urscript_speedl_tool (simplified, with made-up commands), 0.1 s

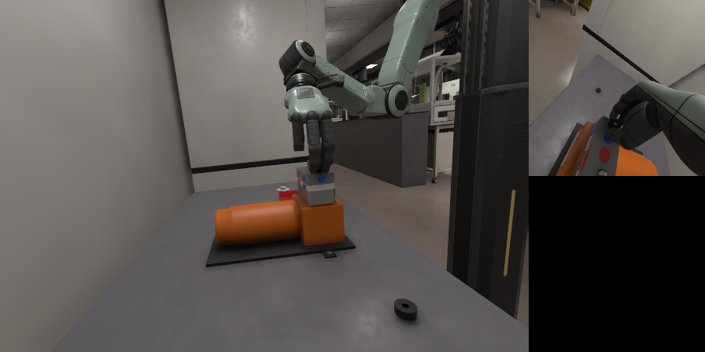R 103 77 488, -1 100 1, -7 1 -100, 17, tips 20 38 148, 31 75 149, 7 74 149, -13 51 68. Camera 260, -2 19 98, 100 10 0

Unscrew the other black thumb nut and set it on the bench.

speedl(in_tool([0.000, 0.000, 0.000, -0.02, 0.09, -1.52]), a=5)
rq_move(250)
set_thumb([0.000, 0.000, 0.000])
set_index([0.000, 0.000, 0.000])
set_middle([0.000, 0.000, 0.000])
set_ring([0.000, 0.000, 0.000])
